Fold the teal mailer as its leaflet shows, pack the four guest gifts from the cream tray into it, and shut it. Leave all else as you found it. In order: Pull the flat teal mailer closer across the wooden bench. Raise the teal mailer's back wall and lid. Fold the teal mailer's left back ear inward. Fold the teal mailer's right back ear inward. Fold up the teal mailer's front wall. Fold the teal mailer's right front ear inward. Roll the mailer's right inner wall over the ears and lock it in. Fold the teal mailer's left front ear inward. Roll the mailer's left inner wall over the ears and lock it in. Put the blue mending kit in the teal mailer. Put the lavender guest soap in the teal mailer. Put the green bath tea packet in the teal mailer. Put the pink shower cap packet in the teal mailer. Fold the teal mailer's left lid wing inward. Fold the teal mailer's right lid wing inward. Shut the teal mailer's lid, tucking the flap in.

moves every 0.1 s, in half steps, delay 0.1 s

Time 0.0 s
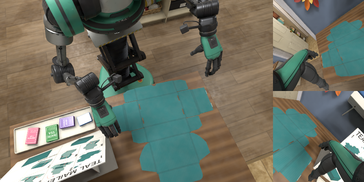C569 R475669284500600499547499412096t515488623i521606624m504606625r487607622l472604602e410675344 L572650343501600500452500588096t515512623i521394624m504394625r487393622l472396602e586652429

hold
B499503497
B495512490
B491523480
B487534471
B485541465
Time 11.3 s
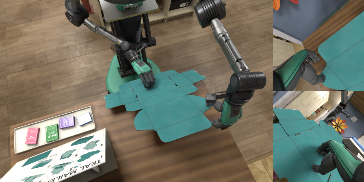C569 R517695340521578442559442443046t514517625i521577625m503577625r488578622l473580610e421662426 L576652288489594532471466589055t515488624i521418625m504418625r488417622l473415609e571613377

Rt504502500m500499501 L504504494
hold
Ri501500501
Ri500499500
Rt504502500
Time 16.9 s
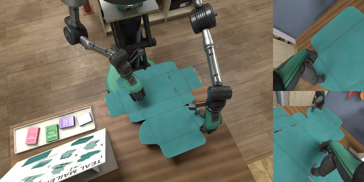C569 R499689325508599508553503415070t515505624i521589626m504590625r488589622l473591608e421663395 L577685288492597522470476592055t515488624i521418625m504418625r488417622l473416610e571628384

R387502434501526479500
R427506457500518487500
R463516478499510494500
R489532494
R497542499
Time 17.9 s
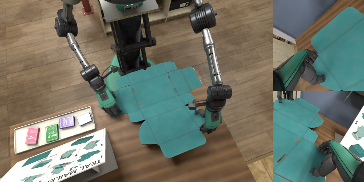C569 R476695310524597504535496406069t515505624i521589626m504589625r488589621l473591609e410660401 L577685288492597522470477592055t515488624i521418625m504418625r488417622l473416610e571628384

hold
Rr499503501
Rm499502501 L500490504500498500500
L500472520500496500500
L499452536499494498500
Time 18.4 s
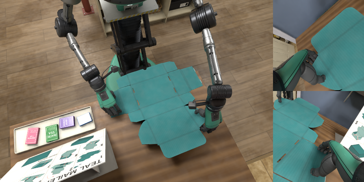C569 R476695310524597504535496406070t515504624i521589626m504588625r488588621l473591609e410660401 L576684289492597522469477592055t515488624i521418625m504418625r488417622l473416610e572629385

Rr498504500 L494438547497496499500
Rm499503501 L483428559497498499500
L474420572e547520549
Rr499504500 L470420587497508499500i500501500
L472428600492526497500
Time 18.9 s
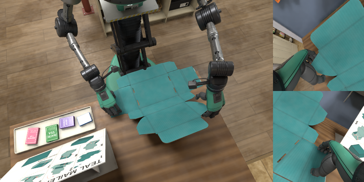C569 R476695310524597504535496406070t515504624i521589626m504589625r487590621l473591609e410660401 L573666303493598519466480592055t515488624i521417625m504418625r488417622l473416610e582636396

Rr499504501 L476442604488546497500i500502500
Rt499499501 L483454601487560500500
Rm499503501 L494464587487572501500
L504472569486582502500
Rm499503500 L508484545485588505500
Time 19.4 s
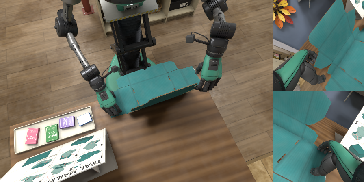C569 R476695310524597504535496406069t515505625i521589626m504589625r487591622l473591609e410660401 L569654327501600507510492599055t515488624i521417625m504418625r488417622l473416610e596640416

Rt500501500m500501500r500501500 L510496522486592509500i500503500
Rt500506500i500497500m500498500r500500499 L512508503489592510500
Rt501512500i500494500m500496500r500499500 L512516492489590510500
Rt501514500i500493500m500495500 L506526490489580514500
Rt500513500i500496500m500496500 L500534491488564517500
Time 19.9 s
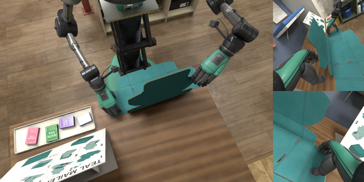C569 R476695310524597505535496406067t515505625i521585626m504589625r488590621l473591609e411660401 L571654331496600496577505564054t515488624i521419625m504418625r488417622l473416610e601638423

Rt500510500i499500500m500497500 L485548487488546521500
Rt500507500i500502500m500498500 L463566478487532528500
R501526502t500505500i500503500 L445582473490524527500
Rt500503500i500503500m500500501 L436588473493520519500i500499500
Rt500503500i500503500 L439588474497516508500i500498501
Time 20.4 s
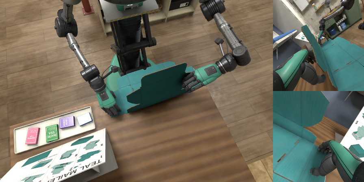C569 R476695310524597505535496406067t516505625i521585626m505588625r488590621l473591609e410660401 L563669327474596491590528533054t515488624i521421625m504418625r488417622l473416610e594643418

Rt499502500 L443590478499512498500
Ri500502500 L453576494503508483500i500498500
L461550521510504464500i501498500
Rt499502500 L474528534511500457500
L484516527508500465500
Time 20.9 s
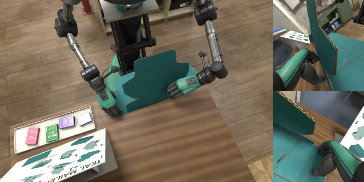C569 R476695310524597504535496406069t516504624i521588626m505587625r488589621l473591609e411660401 L551686327485599496595516526054t515488624i520419626m504418625r488417622l473416610e587647413

Rm499502500 L499508507502500490500
L513502490497500517500i502500500
Rt500501500 L531502472491496542500
L552500456484496560500
Ri500501500 L565506450481494564500
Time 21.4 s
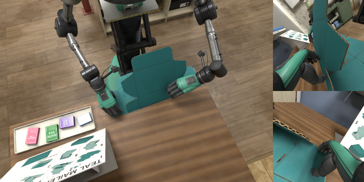C569 R476695310524597504535496406069t515504624i521588626m504587625r488590621l473591609e411660401 L554687326476597493593525527055t515488624i521417626m504418625r488417622l473416610e587647415

L566514451484494554500i501501500
L546516465488494536500
L522508481493496519500i500501499
Li499501500
hold
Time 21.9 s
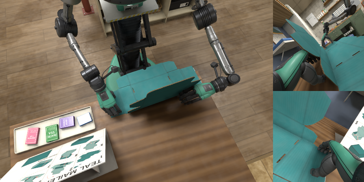C569 R476695310524597504535496406070t516504624i521589626m504587625r488589621l473591609e410660401 L563688318445581481577558525055t515488624i522418625m504418625r488417622l473416610e583644405

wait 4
L498500496
hold
hold
L499502498
hold
L501502497503496501500t500503500i500497500m500497500r500498500l500498500
L510508493515478504500t500506500i500494500m500494500r500495500l500497500
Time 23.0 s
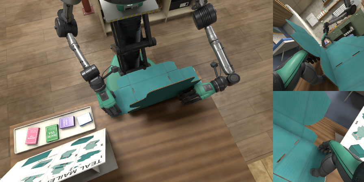C569 R476695310524597504535496406070t516504624i521589626m504587625r488590621l473591609e411660401 L563688318446582481578558526055t515488624i521419626m504418625r488417622l473416610e583644405

L520514491529458511500
L529518491541440516500l500498500
L533516491544430519500t500501500l500498500
L534514493541428521500
L532510498534428526500
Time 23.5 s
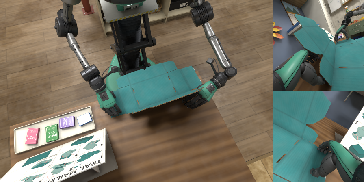C569 R476695310524597504535496406070t516504624i521589626m504587625r488590621l473591609e411660401 L569691317444581481550551570066t515494624i521413626m504413625r488413622l472411609e584650416

L531508501527424534500
L531508505519422540500e482532593
L525506506514432540500
L513502509514448535500
L491494524516472530500
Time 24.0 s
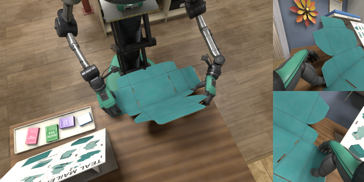C569 R476695310524597504535496406070t516504624i521589626m504588625r488590621l473591609e411660401 L576692317439568459485540590066t515493624i521413626m504412625r488413622l473412609e581658436

L471488538518492525500t501497500i500502500m500503500r500503500l500501500
L458490533523504529500t501496500i500504500m500504500r500504500l500503500
L453494513528510540500t501499500i499500500m500501500l500502500
L460498490534516554500t501493500i500503500m500502500l499499499
L469500477536520563500t502486499i500506500m500503500r500503500l499500498
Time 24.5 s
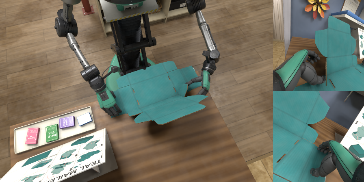C569 R476695310524597504535496406070t515504624i521589626m504588625r488590621l473591609e411660401 L568689324423555469473516595060t514490624i521415626m504415625r488416622l474417611e582658444

L479498479528512544500t502476497i500512499m500506499l499499498
L481496489514502520500t502476496i499513499m500508499r500505500l499502498
L483496497506496504500i500512498m500509499r500503500
L483496501500494500500t500512502i500499500m500501501
L482498504497494499500t500518504m500501501r500503500l500503500
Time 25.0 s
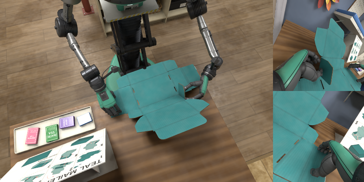C569 R476695310524597504535496406070t516504624i521589626m504588625r488590621l473591609e411660401 L563687322409536480477494597022t515464621i521429624m504425624r488421622l472419609e582657435

L480502505494494496500t500519504i500497502m500502501r500506500l500506500
L483500506487494495500t501507501i500499501m500500501r500502500l500503500
L484498508482494495500t501491499i500504500m500501500r500506500l500506500
L486500507484492494500t502477495i500510498m500503499
L487500501488492497500t503467490i500517496m500507497
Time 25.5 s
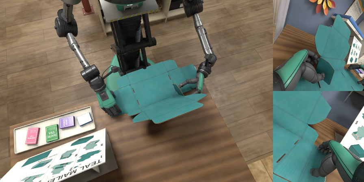C569 R476695310524597504535496406070t516504624i521589626m504587625r488590621l473591609e411660401 L559687324411537472472504596038t515478624i521425626m504425626r488426622l472425609e579660441

L488502499493490499500t504468487i500518495m500508497
L488502497498486501500t503476490i500517495m500508498r500501500
L488502497503486501500t501487495i499516495m500507499r500505500l500505500
L489500494505488502500t501491497i499516496m500505500r500506500l500506500
L488502493507490501500t501490496i499516495m500505500r500506500l500507500
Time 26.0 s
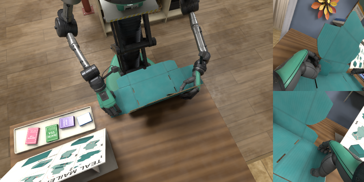C569 R476695310524597504535496406070t516504624i521589626m504588625r488590621l473591609e411660401 L557687324415536462462507592000t517451617i520437623m504436622r488432622l472430609e574662446

L485502492508492503500t502488495i500517495m500504500r500505500l501505500
L484504490508494503500t502487495m500504500r500504500l501504500
L484504490508496503500i500518494m500504499r500503500
Lt502487494i500519493m500505498r500503500l500503500
Lt502488494
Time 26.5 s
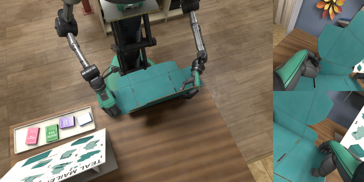C569 R476695310523597504535496406070t516504624i521589626m504588625r487589621l473591609e411660401 L557687322417537457455501589000t516450618i521438624m504439623r488439622l473437609e575661447

L485504496502502499500t502489495i499518494r500502500
Lt501492497i499514496m500504499
Lt500498500i499511497m500503499
L488504497500504500500t500500501i500507498m500502499
L488504499500508500500t500499500i500503499m500501500
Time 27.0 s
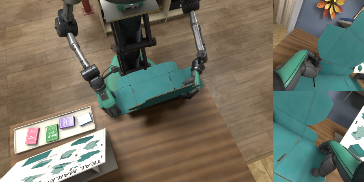C569 R476695310523597504534496406070t516504624i521589626m504588625r487589621l473591609e411660401 L557687322418537457454501589000t516452619i521439625m504439623r488441622l473439609e576661447

L493504499497510499500t500498499i499500500m500500499
L497504499497512499500t501499498i500499500m500499500r500499500l500499500
L500504500497512499500t501498499m500501500
L504502500497514499500t501499499m501500500r500499500
L506502499496516497500t500501500i500499500m500498500r500497500l500497500
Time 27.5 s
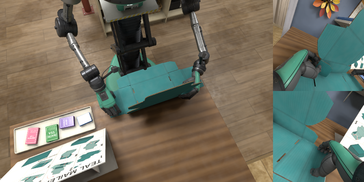C569 R476695310524597504535496406070t516504624i521589626m504588625r487589621l473591609e411660401 L557687323415537463462504592002t515454619i521436625m504437624r488439622l473438609e576661446

L507502497499520498500t500516502i500492499m500490500r500490500l500490500
L511500495501522497500t500524504i500489500m500487501l500490500
L509502496502516499500t500527504i500489499m500491501r500491500l500491500
L505502496t500514503i500492500m500498501
Lt499504501i500497500m500502500
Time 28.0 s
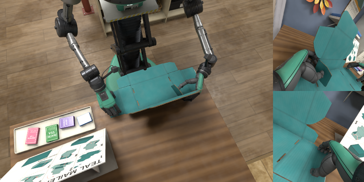C569 R476695310524597504535496406070t516504624i521589626m504588625r487589621l473591609e411660401 L558687324410537476476505597039t515478623i521423625m504425625r488429622l473427609e578660440

Lt500493500i500501500m500499500r500501500l500501500
Lt500487498i500506500m500500499l500501500
L501502497500504500500t501486498i500508500m500501500
L506502493504516498500t500495499i500506500m500501500r500499500l500499500
L512504488505528497500t500508501i500501500m500498501r500495500l500496500
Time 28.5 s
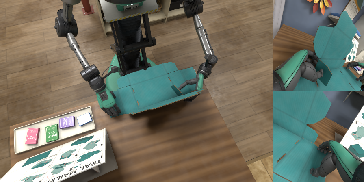C569 R476695310524597504535496406070t516504624i521589626m504588625r487589621l473591609e411660401 L558687324410537478478505597027t515468623i521425625m504427625r488429622l472427609e579660439

L518502487505532497500t499516502i500497500m500496501r500493500l500493500
L527502492506526499500t500512501i500499500m500498500r500497500l500497500
L552502502507516501500t500509501i500497500m500497500r500497500l500497500
L575502513506506499500t500504500i500499500m500499500
L582500523504502494500t500502500
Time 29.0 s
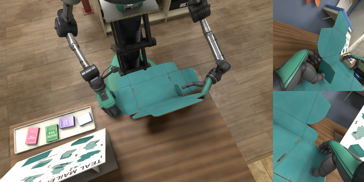C569 R476695310524597504535496406070t516504624i521589626m504588625r488589621l473591609e411660401 L567687324408538498498500600044t515482624i521423625m504423625r488423622l472421609e584654426

L573496534497502484500e538480524
L554486550483506459500e544482565
L532478567471512434500t500496500i500503500m500503500r500504500l500503500
L507470576463516422500t500495500i500504500m500505500r500505500l500505500
L483464577463522420500t500495500i500504500m500505500r500505500l500505500
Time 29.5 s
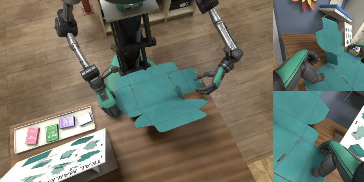C569 R476695310524597504535496406070t516504624i521589626m504587625r487589621l473591609e411660401 L581685337425566496505511599043t515482624i521424625m504424625r488424622l472422609e593650437

L445456566470532426500t500496500i500504500m500505500r500505500l500505500
L409452552480544434500t500496500i500504500
L383454529490552441500i500501500m500501500
L371464508497556446500t501487497i500506499m500504499
L367482476497554457500t500498500i500501500m500501500
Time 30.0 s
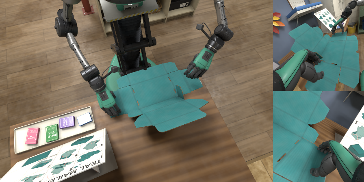C569 R476695310524597504535496406069t516504624i521589626m504588625r487590621l473591609e411660401 L565676350475597496547516587031t515476624i521429625m504430625r488430622l472428609e602640455

L371500452497552466500t501492498i500505499m500503499
L386516441497548475500t499506502i500499501m500499501
L407528444498546481500
L442558452500546487500
L471582461500542491500m500499500
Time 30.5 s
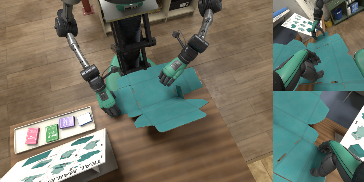C569 R476695310524597504535496406070t516504624i521589626m504588625r487589621l473591609e411660401 L538679339500600500581500558028t515474625i521431625m504431626r488430622l472428609e594646427

L492588473503530496500t500501500
L497578484502518499500
L500558491
L500540496
L501520497
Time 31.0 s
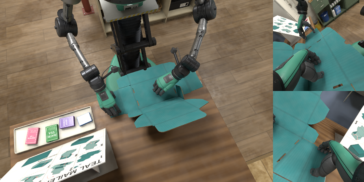C569 R476695310524597504535496406070t516504624i521589626m504588625r488590621l473591609e411660401 L536696334503600501591497541029t515476625i521432625m504431625r488430622l472428609e587649418

hold
Li500497501
Li499496501
Rt499501501i500499500m500498501r500495500l500499500
R505506502505498496500t499511501i500494500m500495501r500492500l500493501 Lt501499499i499495501m500498501
R507478497503496492500t500524499i500487500m500492500
R519464474495488471500t502537494i500481498m501488499 Li499494501
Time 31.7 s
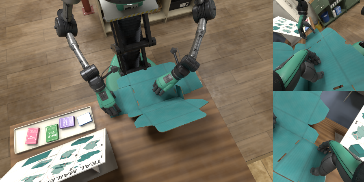C569 R476695310525597505535496407062t515509625i521586626m504587625r487585621l473587609e410660401 L535696334503600501591497541029t515476624i521433625m504432625r488430622l472428609e587649418

R532464441485476445500t503535491i500480497m500487498e512504474 Lm500497501
R540484417483468435500t499480501i500511500m500507501r500505500l500505500e540512454
R545500404484466443500t498468504e561508423 L504518500i500493502m500496502
R548510405488468459500i500518501 Lt500501501i500493502
R549520413493474470500m500504500l500501500
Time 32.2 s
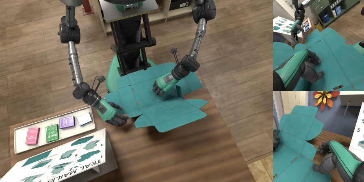C569 R486689294560580507549470418057t515513625i521585626m504586626r487587621l472589609e416661392 L535696334502600500591498541028t515475624i521433625m504432625r488430622l472428609e587649418

R551518443500490476500 Li500492502
R548510484508516474500
R533500522517526479500 Lm499496501
R513488547523518487500 Lt499501500i500491502m499495501
R508480549529504491500t501501500i500499500m500499500r500496500l500496500
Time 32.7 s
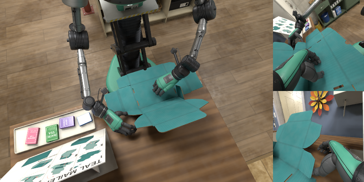C569 R496691288576565508539465415066t514506624i521587625m504588626r487588621l472590609e429661383 L535696334502600500591498541028t516475625i521432625m504431625r488430622l472428609e587649418

R517486545539494488500t501509500i500495500m500498499 Li500491502
R528496531554488483500t502519499i500490500m500495499 Li500490502
R535504512571482478500t503529496i500485499m500492499
R532506503568484479500t503519497i500489499m500492499r500498500l500498500 Lm500498502
R525502501543492488500t501488501i500504500m500498501
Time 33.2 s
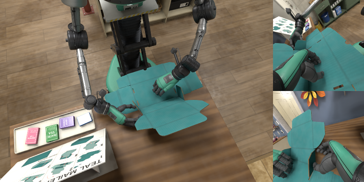C569 R501688298581544540544499410035t515528623i521575625m504581625r487584621l472586609e428661382 L535696334502600500591498541030t515476625i521432625m504429625r488430622l472428609e587649418

R516500506518500496500i500506501m500499501r500496500l500496500 Li500489502
R517498512506502499500t500477502i500507501
R516498515500504500500t501489501i501501501m500496500r500495500l500495500 Li500487502
R515498517496504500500t501506500i501498500m500499500l500497500
R512500521490504498500t502522497i500491499m500497499r500495500l500495500 Li500487502
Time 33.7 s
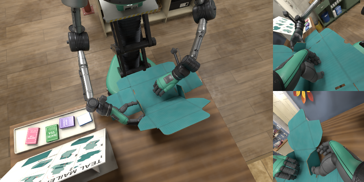C569 R504687299583535544543510410054t515510625i521579625m504578625r488578621l472580609e430660379 L536696334502600500591498541029t515476625i521433625m504432625r488430622l472428609e587649418

R513500523482504495500t503536492i500484497m500495498r500496500 Li500486502
R514502524479504492500t503537488i500480496m500492498
R516504524480504494500t502524491i500484497 Li500485502
R518506520485506496500t501510496 Lm500495501
R520506515493510499500t500496503i500501502m501500500
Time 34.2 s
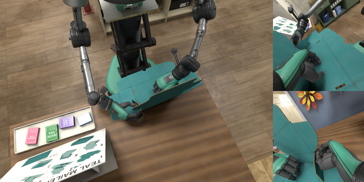C569 R505686303587536533538494408000t517551614i521560621m504570623r488574621l472576609e430663388 L536696334502600500591498541029t515476625i521433625m504432625r488430622l472428609e587649418

R519506513498512501500t500496503i500501502m500501500 Li500484501
R519506513501510502500t500496503i500502502e494506525 Lm500495501
R520506510504510503500t501508498i500491499m500490499r500495500l500495500e491502518 Li501483502
R519504509506508504500i500490498r500490500l500490500 Lt500499500i501484502
R521504508508506503500t501509497i500489498m500491499r500490500l500490500 Li501484502m500496502
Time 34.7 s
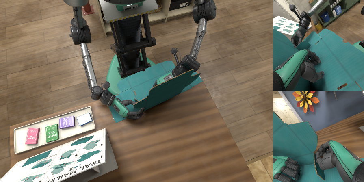C569 R507686304590536524527495404000t517552616i521560623m504566623r488572621l472573609e429665394 L536696334503600500591497541031t515476624i521431625m504430625r488430622l472428609e587649418

R520506506509504505500t502509496i499487496m500494499r500491500l500491500
R520506506507502506500t502510495i499486496m500495499r500494500l500494500
R516506506504502505500i499485495r500495500l500496500
Li501484502
Rm500497500r500497500l500497500
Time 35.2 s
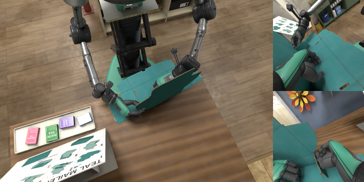C569 R508685304591536521522501403000t516554616i520559623m504558622r488559621l472562609e429665395 L536696334503600500591497541030t515476625i521431625m504431625r488430622l472428609e587649418

Rt502506497i500488496m500498500
Rt501503499i500489497m500499500
R512508507499496503500t501501501i500490498m500500501 Li500483502
R511506508498494501500t500492504i500496499m500502501r500502500l500502500
R510506506496490502500t499480507i500504501m500507502r500507500l500507500
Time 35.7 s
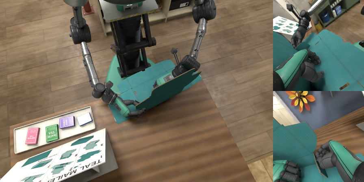C569 R508685303591536521523501403000t516553617i521559624m504557623r488557621l472559609e429665395 L536696334503600500591498541029t515475625i521431625m504431625r488430622l472428609e587649418

R508506507496488500500t499476507i500506501m500507502r500508500l500508500
R505506506494488501500t499476507i500507502m500506502r500507500l501507500
R503506505495488498500t500478504i500509502m500505501r500506500l501505500 Li500483502m499496502
R499506503496486500500t501484502i500506501m500504500l500504500
R497506499496486500500t501486500i500507500m500505500r500505500l500505500 Lm499497502
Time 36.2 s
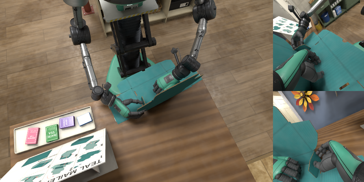C569 R507686304589536528531497405026t514526625i521569626m504566626r488567621l473569609e428664393 L536696334502600500591498541030t515475625i521431625m504430625r488430622l472428609e587649418

R498504496496488502500t501490499r500503500
Rt501494499
Rt501498499i501499499
Rt500507499i500496499m500498499r500496500l500496500
Rt500515499i500492499m500496499r500495500l500494500 Li501485502
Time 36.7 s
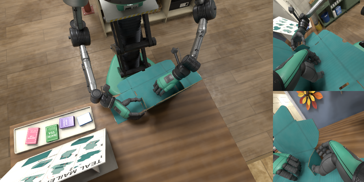C569 R507686304587537533537496407043t516515624i521575626m504570626r487571621l473573609e429664390 L536696334502600500591498541030t515475625i521430626m504430626r488430622l472428609e587649418

Rt501520497i500489498m500495498r500495500 Lm500498501
Rt501517497i500489498
R499502498500498500500t501509498i500493498 Li501485501
R497502495501488502500t500500501i500498500m500501501r500501500l500502500
R497504488504476503500t500492502i500502500m500504501r500504500l500504500 Lm500498500
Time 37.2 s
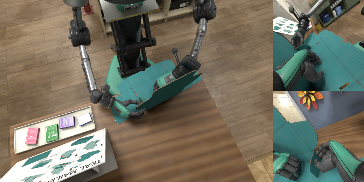C569 R507686304587537533538496407016t516536621i521567624m504565624r488565621l473567609e429663390 L536696334502600500591498541030t515475625i521430626m504430626r488430622l472428609e587649418

R496504482506468504500t499484503i500508501m500510501r500510500l500510500
R494504478507466506500t499489503i500503501m500504501r500505500l500504500 Li500486501
R491502476507470506500t499485502i500507501m500507501r500507500l500507500 Lm500499500
R482502475507476506500t500487500i500505500m500506500r500506500l500506500
R455502475508486503500t500491500
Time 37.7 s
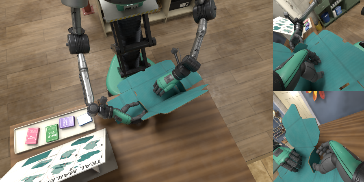C569 R505687301574538556560502420040t514519625i521574626m504574625r487574622l472576609e431657374 L536696334502600500591498541030t515475625i521430626m504429625r488430622l472428609e587649418

R426500479506494504500t501501500i500499500m500499500r500499500l500500499 Lm500500501
R414498501498500505500t500503500i500501500m500500501r500501500l500501500 Lm500501500
R417490526486498509500m500500501
R429482542460492519500m500501500r500501500l500501500 Li500486501
R440474542432486530500
